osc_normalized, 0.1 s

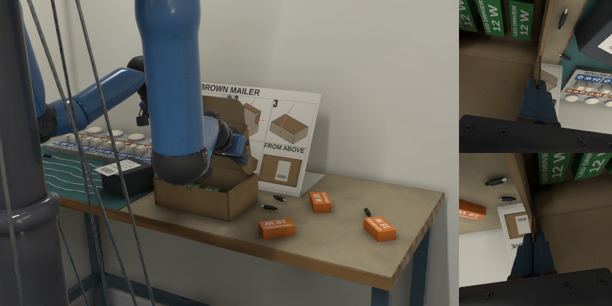R 554 -70 144, 78 2 -62, -4 100 -1, 6. L 554 148 187, 49 -1 -87, 4 100 1, 2. Base. Camera -709 -799 670, 81 49 -33, 51 -86 -3

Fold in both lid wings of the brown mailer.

[-0.020, 0.008, -0.021, 0.012, -0.088, -0.042, 1.00, -0.034, -0.009, -0.024, -0.012, -0.088, 0.038, 1.00, 0.000, 0.000, 0.000]
